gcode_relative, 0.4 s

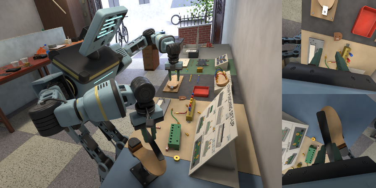R 582 -258 988, 1 1 -100, -65 -76 -2, 23. L 474 348 953, 0 1 -100, 99 13 0, 43. Base. Camera 833 -679 1443, -47 75 -47, 87 47 -12

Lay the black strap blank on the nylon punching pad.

T1 G91 G1 X-29.5 Y88.7 Z0.6 A-0.3 B0.4 C-8.4 S19.8
